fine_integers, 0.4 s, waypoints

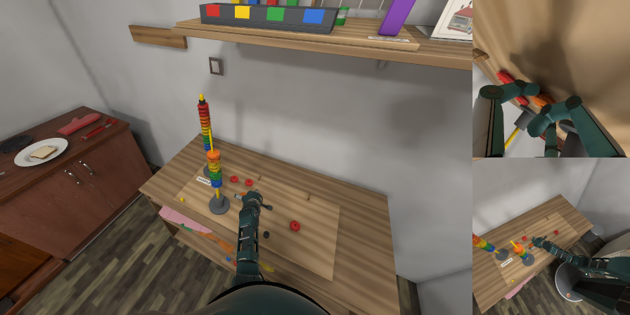R 590 189 15, 44 44 -78, -87 43 -25, 48, tips 0 -30 142, -19 -11 99, -39 22 153. Base. Head 23 45. Camera 105 32 831, 65 28 -70, 40 -92 0
58985,18897,1509,-13878,20461,1662,4763,0,-3004,14165,-1864,-1076,9918,-3879,2239,15320,0,0,0,4084,7795

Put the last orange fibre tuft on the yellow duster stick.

60697,21712,15319,-15195,20027,1851,3317,0,-2712,14055,-1830,-1115,9915,-3208,1856,15237,-2,0,4,4083,7801
